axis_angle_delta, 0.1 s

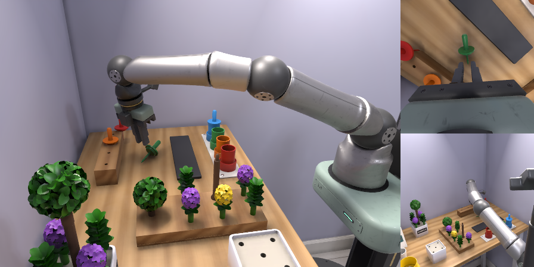R 677 -157 76, -15 -15 -98, -70 71 0, 17. Base. Camera 648 626 462, -17 -89 -43, -98 18 1

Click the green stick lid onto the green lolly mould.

position: -1.2 -1.2 0.2; rotation: 0.69 -0.73 0.00 9.3
